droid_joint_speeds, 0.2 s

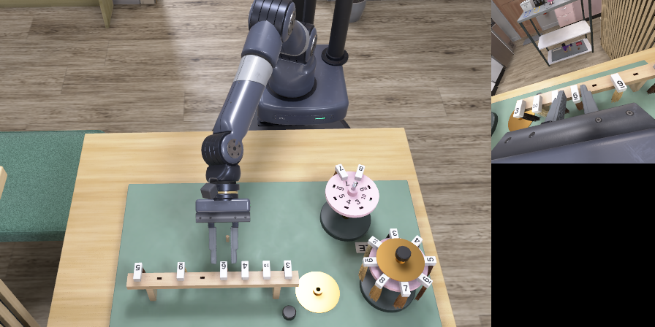R joints 20 48 54 39 28 133, 784 -198 129, 84 0 -54, 0 -100 0, 30. Torso joints 268. Base. Camera 1304 -160 1144, -60 1 -80, 1 100 0

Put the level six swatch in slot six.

[-0.03, 0.16, -0.17, -0.05, -0.01, 0.06, 0.77, 0.000, 0.000, 0.000, 0.00]
